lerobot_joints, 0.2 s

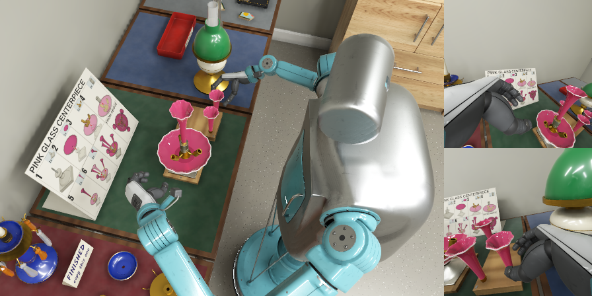R joints -22 27 31 94 90 -47 -4, 363 -430 100, 38 69 -62, 88 -48 1, 36, tips 15 21 125, 24 72 126, 6 73 125. L joints 57 41 -48 104 81 -53 46, 496 60 346, -23 -73 -65, -96 29 0, 40, tips 15 -19 125, 24 -74 126, 6 -75 125. Torso joints 407. Base. Camera 308 537 1308, 2 -53 -85, -100 -9 4
{"right_j1.pos": -22.1, "right_j2.pos": 27.1, "right_j3.pos": 30.8, "right_j4.pos": 94.2, "right_j5.pos": 89.7, "right_j6.pos": -46.6, "right_j7.pos": -3.7, "right_grip.pos": 38, "right_thumb_x.pos": 15.4, "right_thumb_y.pos": 21.3, "right_thumb_z.pos": 124.5, "right_index_x.pos": 23.7, "right_index_y.pos": 72.2, "right_index_z.pos": 125.5, "right_middle_x.pos": 5.8, "right_middle_y.pos": 72.6, "right_middle_z.pos": 125.0, "left_j1.pos": 56.5, "left_j2.pos": 41.1, "left_j3.pos": -47.9, "left_j4.pos": 103.8, "left_j5.pos": 81.2, "left_j6.pos": -53.2, "left_j7.pos": 46.3, "left_grip.pos": 42, "left_thumb_x.pos": 15.0, "left_thumb_y.pos": -19.0, "left_thumb_z.pos": 124.6, "left_index_x.pos": 23.6, "left_index_y.pos": -74.3, "left_index_z.pos": 125.5, "left_middle_x.pos": 6.1, "left_middle_y.pos": -74.6, "left_middle_z.pos": 125.0, "t1.pos": 406.6, "forward.pos": 0.0, "left.pos": 0.0, "turn_left.pos": 0.0}

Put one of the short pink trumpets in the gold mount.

{"right_j1.pos": -20.6, "right_j2.pos": 25.7, "right_j3.pos": 28.4, "right_j4.pos": 93.7, "right_j5.pos": 87.8, "right_j6.pos": -44.9, "right_j7.pos": -3.8, "right_grip.pos": 34, "right_thumb_x.pos": 15.4, "right_thumb_y.pos": 24.3, "right_thumb_z.pos": 124.5, "right_index_x.pos": 23.7, "right_index_y.pos": 69.2, "right_index_z.pos": 125.5, "right_middle_x.pos": 6.8, "right_middle_y.pos": 70.6, "right_middle_z.pos": 125.0, "left_j1.pos": 56.5, "left_j2.pos": 41.1, "left_j3.pos": -47.9, "left_j4.pos": 103.9, "left_j5.pos": 81.2, "left_j6.pos": -53.2, "left_j7.pos": 46.3, "left_grip.pos": 42, "left_thumb_x.pos": 14.9, "left_thumb_y.pos": -19.4, "left_thumb_z.pos": 124.8, "left_index_x.pos": 23.6, "left_index_y.pos": -74.5, "left_index_z.pos": 125.5, "left_middle_x.pos": 6.1, "left_middle_y.pos": -75.0, "left_middle_z.pos": 125.1, "t1.pos": 406.6, "forward.pos": 0.0, "left.pos": 0.0, "turn_left.pos": 0.0}
